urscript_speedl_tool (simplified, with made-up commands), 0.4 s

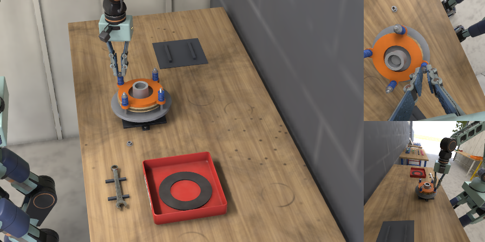R -207 1087 1610, 0 100 0, -100 0 8, 13. Base. Camera 1231, 0 63 78, 100 1 0

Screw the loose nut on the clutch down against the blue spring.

speedl(in_tool([0.000, 0.000, 0.001, 0.00, 0.00, 1.42]), a=5)
rq_move(204)
set_base([0.000, 0.000, 0.000])
